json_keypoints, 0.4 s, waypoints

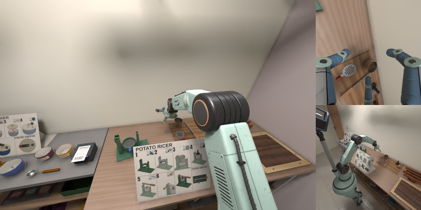R 709 11 204, 58 1 -82, 62 -66 43, 96, tips 0 -56 147, 49 28 146, -48 28 146. Base. Camera 57 195 731, 84 -14 -53, -17 -99 0
{"arm": {"points": [639.6, 9.4, 302.1, 673.1, 49.1, 179.4, 744.6, -27.8, 228.9], "thumb": [0.0, -56.3, 146.7], "index": [48.6, 28.1, 146.2], "middle": [-48.3, 27.8, 146.3]}, "base": [0.0, 0.0, 0.000]}

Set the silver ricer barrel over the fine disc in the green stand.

{"arm": {"points": [724.5, -99.9, 255.9, 759.3, -56.1, 134.9, 805.2, -157.3, 166.8], "thumb": [0.0, -56.0, 146.5], "index": [48.9, 28.3, 146.1], "middle": [-48.6, 27.9, 146.3]}, "base": [0.0, 0.1, 0.000]}
